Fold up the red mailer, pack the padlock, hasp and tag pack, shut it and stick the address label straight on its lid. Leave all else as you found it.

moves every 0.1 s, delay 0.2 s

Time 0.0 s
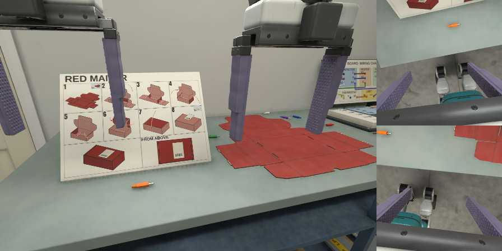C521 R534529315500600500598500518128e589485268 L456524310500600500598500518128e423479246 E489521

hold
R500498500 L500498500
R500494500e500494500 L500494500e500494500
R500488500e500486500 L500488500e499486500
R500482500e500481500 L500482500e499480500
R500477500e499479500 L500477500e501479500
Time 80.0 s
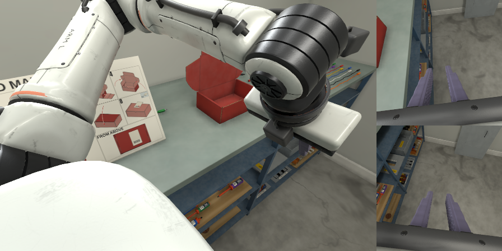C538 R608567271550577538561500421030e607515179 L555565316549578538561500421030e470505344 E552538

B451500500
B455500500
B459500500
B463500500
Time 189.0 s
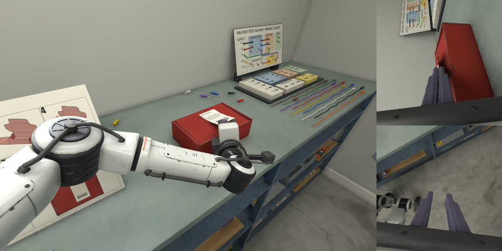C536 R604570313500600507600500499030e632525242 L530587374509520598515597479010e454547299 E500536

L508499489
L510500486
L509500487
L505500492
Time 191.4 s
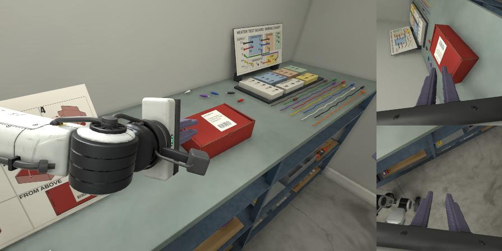C536 R604570313500600507600500499030e632525242 L502565337538545581496588453012e403523291 E500536

L499501500 B500500533
R499500501 B500500546
R499500501 L498500500 B500500557
R499500501 B500500564
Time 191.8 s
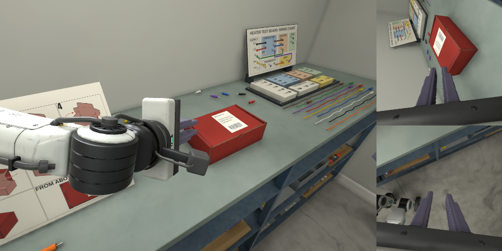C536 R604570313500600507600500499030e633525240 L502565337538545581496588453012e404523292 E500536

B500500569
B500500572
B500500573
B500500570
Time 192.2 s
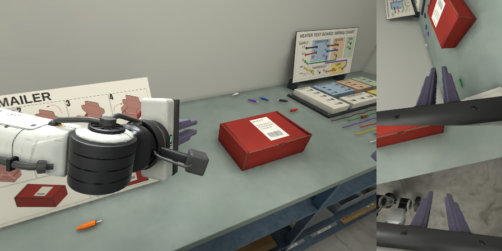C536 R604570313500600507600500499030e633525239 L502565337538545581496588453012e405523293 E500536

B500500564
B500500556
B500500546
B500500534
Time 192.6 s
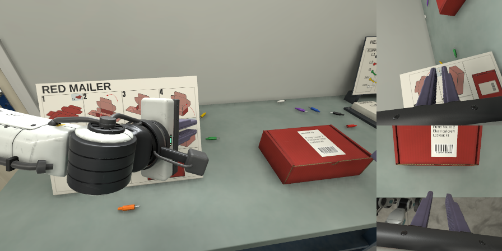C536 R604570313500600507600500499030e633525240 L502565337538545581496588453012e404523292 E500536

R501500499 L501500500 B500500521
hold
R501500499 L502500500
hold
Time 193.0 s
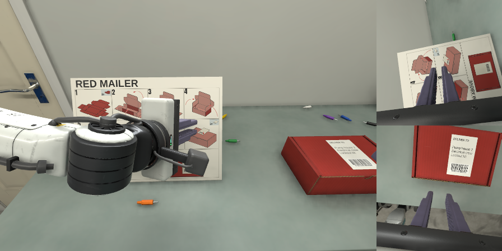C536 R604570313500600507600500499030e632525242 L502565337538545581496588453012e403524291 E500536

hold
hold
R507507521499500500500
R515515542498499500500
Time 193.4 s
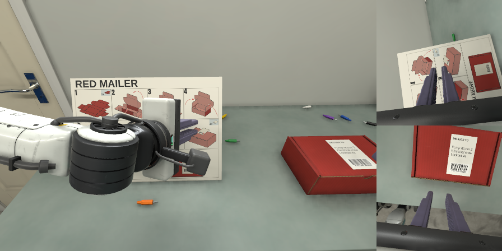C536 R604570313500600507600500499030e632525242 L502565337538545581496588453012e403523291 E500536

R517519549497499500500
R517518549498499500500
R517517549498499499500e474492542
R517518548498499499500
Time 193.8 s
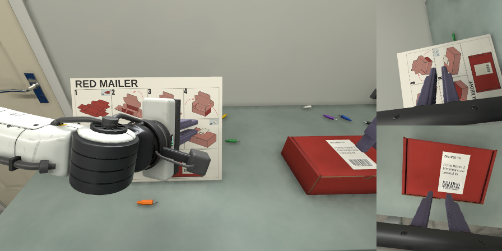C536 R610576329499600503600501500030e628522253 L502565337538545581496588453012e403523290 E500536

R515524542499499499500
R511530533
R506527519
R502521507501500499500
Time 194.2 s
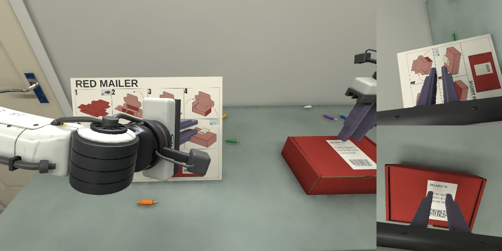C536 R617585348499600499600501501030e615522272 L503565337538545581496588453012e403523290 E500536

R501511501
R501504500
R501493500
R501483498
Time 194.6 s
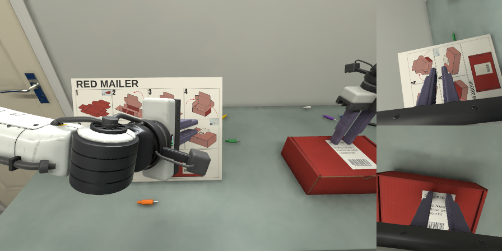C536 R618591352500600501600500501030e612526277 L503565338538545581496588453012e403524291 E500536

R500488487
R500503477e521497477
R501515485
R500518498
